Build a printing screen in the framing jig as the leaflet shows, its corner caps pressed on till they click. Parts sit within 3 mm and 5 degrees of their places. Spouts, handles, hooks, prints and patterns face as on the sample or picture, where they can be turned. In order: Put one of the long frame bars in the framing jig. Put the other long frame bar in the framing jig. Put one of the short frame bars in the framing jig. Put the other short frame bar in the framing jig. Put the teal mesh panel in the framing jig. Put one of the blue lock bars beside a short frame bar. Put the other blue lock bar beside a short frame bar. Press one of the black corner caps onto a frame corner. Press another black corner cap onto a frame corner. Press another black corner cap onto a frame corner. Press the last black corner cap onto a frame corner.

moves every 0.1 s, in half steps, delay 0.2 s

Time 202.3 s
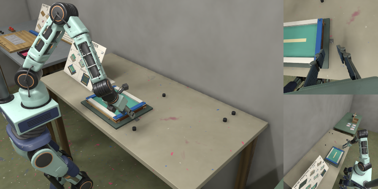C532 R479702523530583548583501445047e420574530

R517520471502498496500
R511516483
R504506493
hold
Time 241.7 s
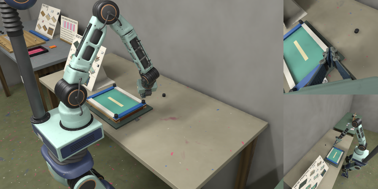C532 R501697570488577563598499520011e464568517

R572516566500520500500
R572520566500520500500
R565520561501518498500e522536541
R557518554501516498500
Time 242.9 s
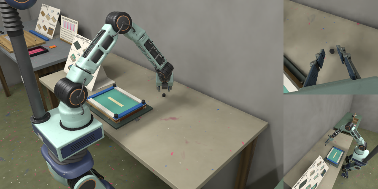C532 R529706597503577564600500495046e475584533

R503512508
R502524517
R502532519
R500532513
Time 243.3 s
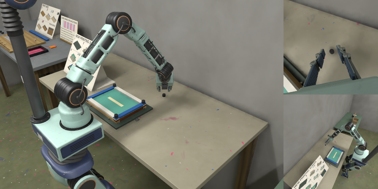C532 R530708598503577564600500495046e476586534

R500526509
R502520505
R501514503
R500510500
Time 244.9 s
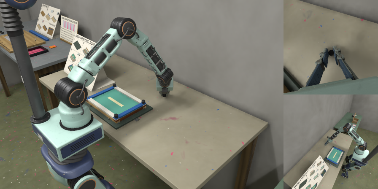C532 R530716601503577564600500495019e479591536

hold
R500486500
R497470501
R488454498
R471448496500496500500
R443450493500488500500
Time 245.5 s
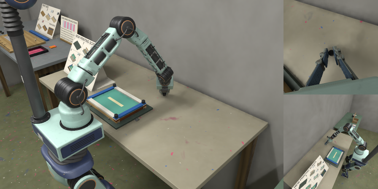C532 R529712601504577564600500495019e476587535

R416462488500478500500e460458486
R404474489502470501500
R403484488501464503500
R401490487499462502500
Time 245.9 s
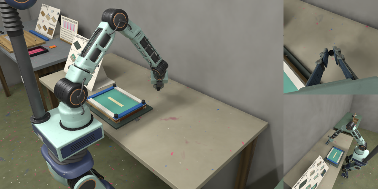C532 R516702599497577564600499506019e468578531

R400492489499462502500
R400494489499462502500
R401494487500462500500
R401494487500464500500
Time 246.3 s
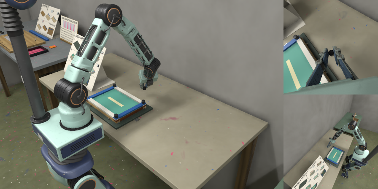C532 R494700597480577561595499532019e463574529

R403494488499464502500
R404494486499464502500e472490506
R403492488500464500500
R403494488500464500500
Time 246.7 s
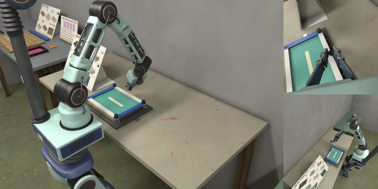C532 R473698594464577553582499557019e458570529

R404494486499464502500
R406494485499464502500
R404494486500464500500
R404492486500464500500
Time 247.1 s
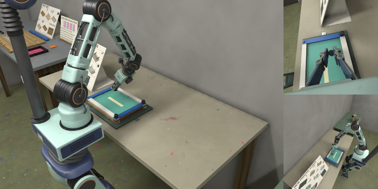C532 R451697591451577541564500577019e452568529

R405492487500464500500
R410496487499468502500
R418498489499474502500e470496509
R431504489500484500500
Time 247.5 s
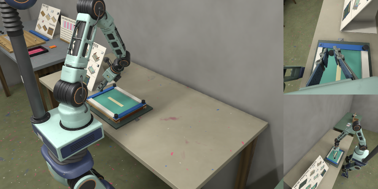C532 R430695588442577527541499591019e446567530

R447512493500492500500
R469522495
R488530498500498500500
R497524501
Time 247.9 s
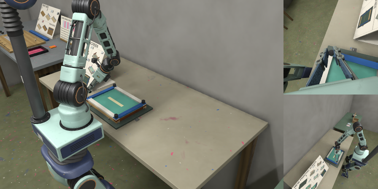C532 R416697587439577520531500595019e442567533

R502514501
hold
hold
hold
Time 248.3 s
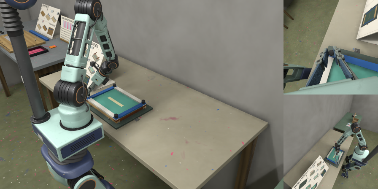C532 R416701587439577519530500595019e444569535

hold
R498502499
R498506499501500503500
R498508499
R500510500500500500500
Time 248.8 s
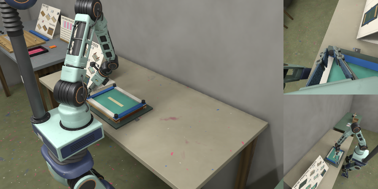C532 R416702586439577520530500595019e444570536

R500510500
R500510500
R500510500
R500510500
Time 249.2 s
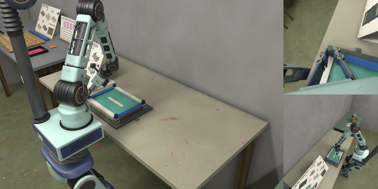C532 R415704586439577520530500595019e445571537

R500510500
R502514501
R502518501
R500520500
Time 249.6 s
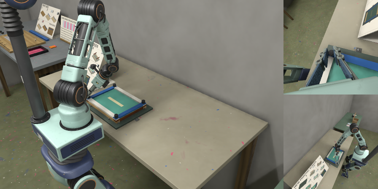C532 R415705586438576520530500595019e446572538

R500524500
R499502502498500499500
R500500500
R500500500
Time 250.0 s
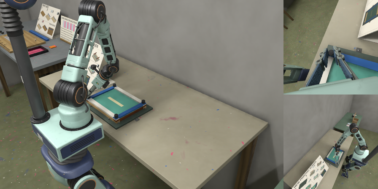C532 R415706586438576520530499595019e447572538

hold
hold
hold
R501500498498500499510
hold
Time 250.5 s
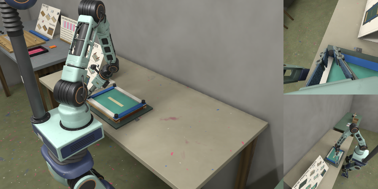C532 R415706586438576520530500595019e446572538

hold
hold
R500494500
R500480500
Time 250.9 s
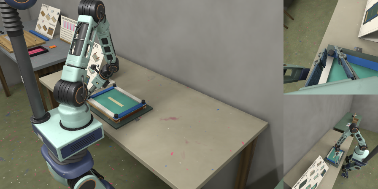C532 R416706586439577519530500595029e446572538

R503464499
R506446497
R516434495
R530428491500500500500
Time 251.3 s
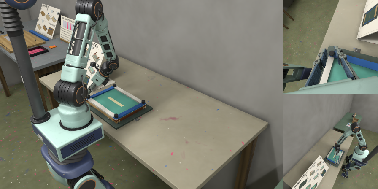C532 R416698586439577519530500595029e443567532

R542428488500500500540
R546434485500500500540
R540446487500500500540
R534458491499500502540
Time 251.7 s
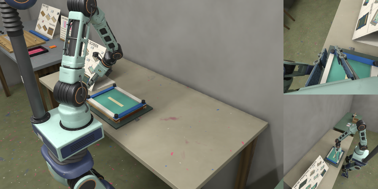C532 R424683583439577520531500595037e440561520

R529466492499498502540
R526472493500498500527
R519478494500500500500
R509488496
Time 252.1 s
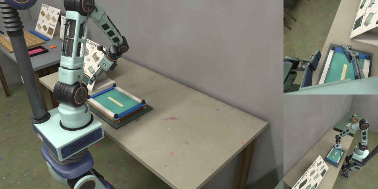C532 R431674581439577520530500595090e439558515

hold
hold
hold
hold
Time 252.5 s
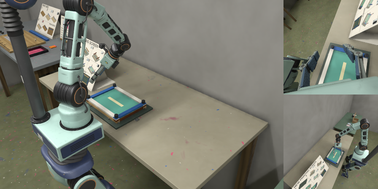C532 R432673581439577520530500595090e439558514

hold
hold
hold
hold
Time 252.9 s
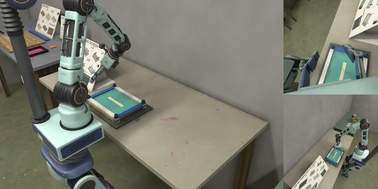C532 R432673581439577520530500595090e439558514

hold
hold
hold
hold
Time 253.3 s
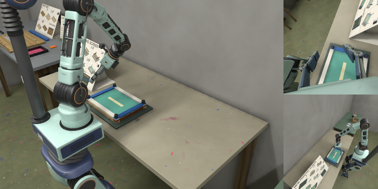C532 R432673581439577520530500595090e439558514

done
